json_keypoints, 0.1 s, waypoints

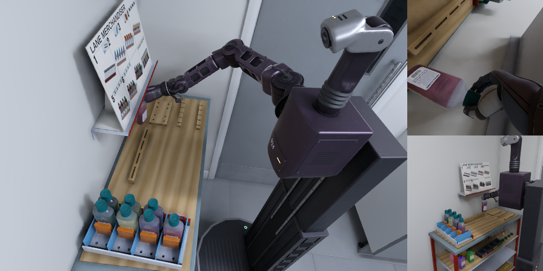R 551 -488 201, 67 -57 -47, 65 76 0, 28, tips 13 17 105, 20 58 106, 5 58 105, -8 34 48, -18 34 43. Base. Camera 447 432 954, -15 -66 -73, -99 10 12
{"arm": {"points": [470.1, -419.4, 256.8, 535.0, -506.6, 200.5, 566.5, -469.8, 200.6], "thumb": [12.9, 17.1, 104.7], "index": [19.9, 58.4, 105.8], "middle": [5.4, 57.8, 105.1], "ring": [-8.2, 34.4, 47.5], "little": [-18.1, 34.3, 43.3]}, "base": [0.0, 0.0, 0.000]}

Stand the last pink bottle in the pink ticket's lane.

{"arm": {"points": [410.6, -414.9, 262.7, 480.3, -496.3, 206.2, 502.2, -470.6, 206.4], "thumb": [13.6, 35.0, 100.6], "index": [18.7, 49.0, 103.6], "middle": [5.1, 49.4, 102.3], "ring": [-8.2, 35.0, 46.9], "little": [-18.1, 35.3, 42.3]}, "base": [-0.1, 0.1, 0.000]}
